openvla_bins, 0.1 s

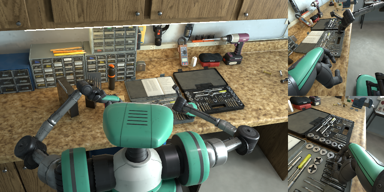R 226 90 1517, -20 40 90, 95 -15 28, 1, tips 18 34 106, 19 57 108, 7 44 66, -10 42 58, -22 41 53. L -122 98 1282, 25 90 36, -71 42 -57, 12, tips 18 -28 106, 17 -66 108, 6 -44 74, -10 -40 66, -21 -39 59. Base. Camera 1070, 8 -75 -66

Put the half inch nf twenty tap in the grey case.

128 128 128 128 128 128 7 128 128 128 128 128 128 128 128 128 128 128 128 128 128 128 128 128 128 128 128 128 32 128 128 128 128 128 128 128 128 128 128 128 128 128 128 128 128 128 128
